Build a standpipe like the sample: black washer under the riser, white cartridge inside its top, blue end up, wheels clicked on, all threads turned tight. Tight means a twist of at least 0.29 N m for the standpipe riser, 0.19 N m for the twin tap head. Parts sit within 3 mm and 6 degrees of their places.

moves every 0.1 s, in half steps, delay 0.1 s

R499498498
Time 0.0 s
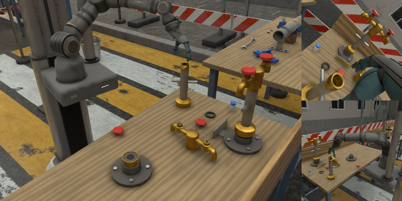C532 R531618533500600500559500419081t513490603i518589604m503590605e438565576

Rm500499500
Ri498500500m500484499
Ri496500500m500463488
Ri496500500m501453468
Ri497500500m502465463
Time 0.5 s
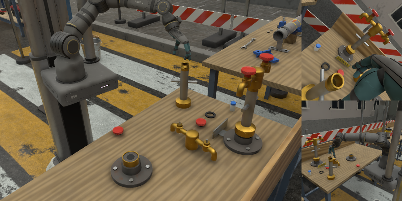C532 R531618533500600500559500419073t513490603i515589604m503562599e438565576

hold
hold
Rm500499494
Rm500500496
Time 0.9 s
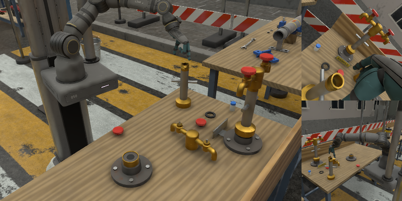C532 R531618533500600500559500419060t513490603i513589604m505536566e438565576

R499482496500484500500t500506501i500495501m500500497
R498456494500462500500t500509500i500490498
R485434482502436499500t500512495i500487493
R465424468502418499500t500513488i500487486
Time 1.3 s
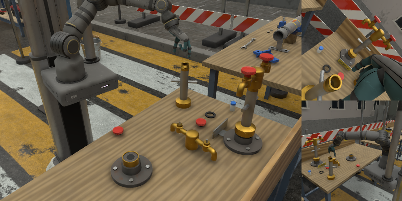C532 R530613533500600500569500428049t513497604i513580604m505536563e436562574

R436440460500416500500t500511487i500489489
R407468464499424498500t500511491i500490494
R403494475500446500500t501511496i501490499e390430379
R418510482t501510499i501489500e413458405
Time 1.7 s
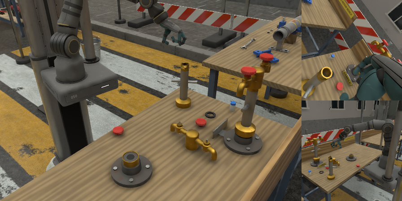C532 R519604527501600500594499467026t513512591i513565592m505536563e421545557

R440514482t501509500i501495500e443482451
R448514481501502502500t500503500i500499500e462494501
R450508480501506502500t500504498i501493497m500500498
R443504468500510500500t500497500i500498500m500501500
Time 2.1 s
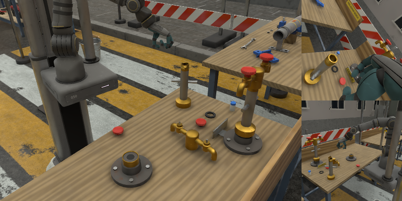C532 R508606524500600500597500474014t514521591i514558592m505536563e409539546

R439504452500514500500t500502500
R452502458t501507498i501493498m500500499
R473500474t501500500i500501500m500500501
Rt501500500
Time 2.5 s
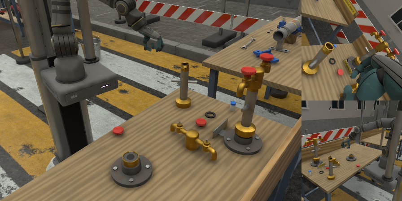C532 R499607518501600500595500468007t514525590i515552590m505537562e404540553

Rt500498501i499504501m500500501
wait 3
R499500496
R498500494
hold
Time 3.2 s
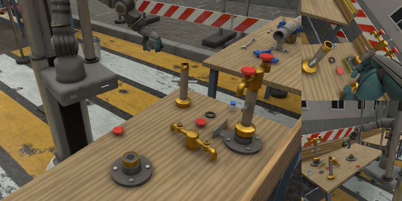C532 R498607517500600500595500468011t515523591i514556591m505537563e403540553

hold
hold
hold
R499492498e501494502
R499478498e501480502
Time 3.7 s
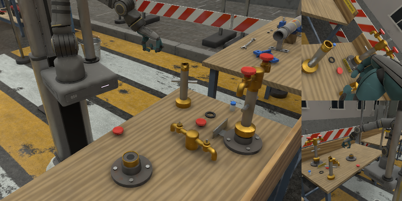C532 R498607517500600500595500468011t515523591i514556591m505537563e403540553

R499458498e501464502
R499444498e499454503
R499440498e499450503
R501442497e501450502
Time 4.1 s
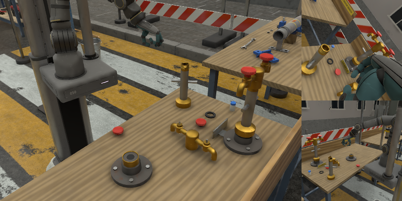C532 R498600517500600500595500468011t515523591i514556591m505537563e403535554

R499448498e500450500
R499454498e502450499
R499468498e502452495
hold
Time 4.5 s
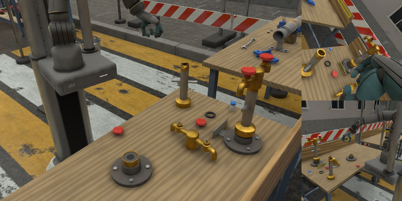C532 R498591517500600500595500468011t515523591i514556591m505537563e403526554

hold
hold
hold
hold
B502503502
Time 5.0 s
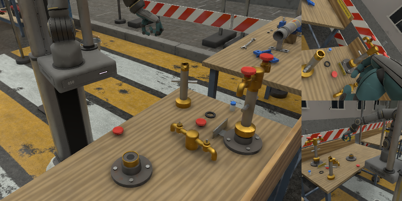C532 R498590517500600500595500468011t515523591i514556591m505537563e403522553

R499498496 B506511509
B513524520
B520536530
B525545537
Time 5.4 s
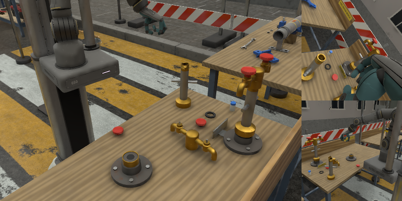C532 R503589520501600500596499470011t515523591i514556591m505537563e409522554

B527550540
B527550540
B525545537
B521537531
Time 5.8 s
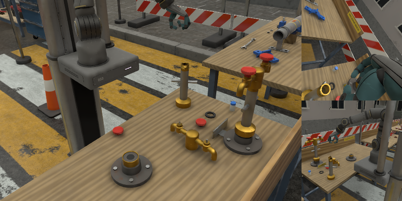C532 R531590537500600500598500482011t515523591i514556591m505537563e431522560

B515526522
B507513511
hold
hold
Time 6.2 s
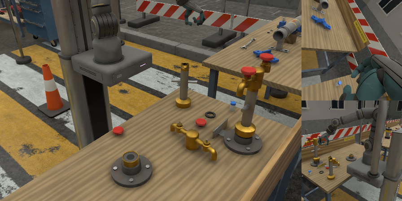C532 R545590548500600500599500489011t515523591i514556591m505537563e444522564

hold
hold
hold
hold
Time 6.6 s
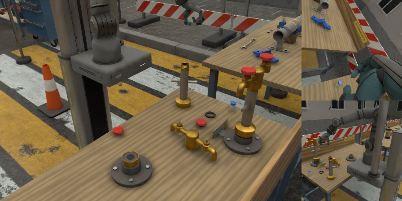C532 R544589548500600500599500489011t515523591i514556591m505537563e444522564

R489484483
R478474465500498500500
R462494439500494500500
R455532421500490500500
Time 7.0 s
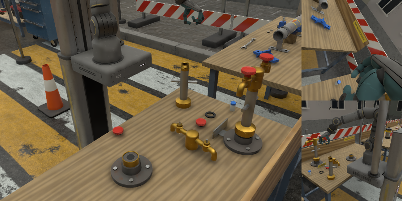C532 R543587546500600500599500489011t515523591i514556591m505537563e443522565

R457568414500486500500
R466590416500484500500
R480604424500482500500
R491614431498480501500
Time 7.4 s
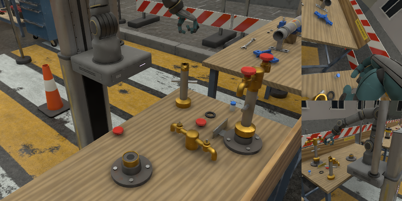C532 R536596533501600501600499496011t515523591i514556591m505537563e442521558

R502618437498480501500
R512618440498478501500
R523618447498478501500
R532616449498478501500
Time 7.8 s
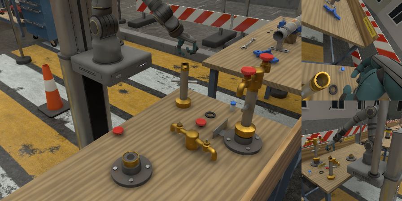C532 R536616521500600501600500508011t515523591i514556591m505537563e454521542

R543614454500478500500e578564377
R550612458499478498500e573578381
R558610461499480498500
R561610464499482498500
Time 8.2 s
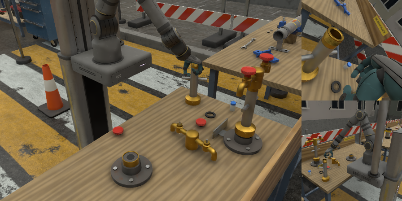C532 R542637513499600501598501521011t515523591i514556591m505537563e469531522

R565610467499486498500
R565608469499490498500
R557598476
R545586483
